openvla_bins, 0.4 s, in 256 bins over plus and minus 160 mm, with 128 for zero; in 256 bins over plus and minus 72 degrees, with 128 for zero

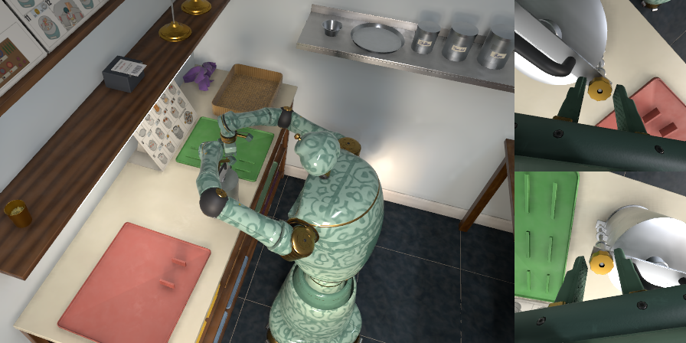R -119 -54 1842, -3 66 75, 18 74 -65, 36. L -179 66 1734, -5 66 75, 16 74 -65, 36. Base. Camera 1556, 4 -66 -75

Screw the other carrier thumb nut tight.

128 128 128 128 128 128 83 129 128 130 128 128 128 83 128 128 128
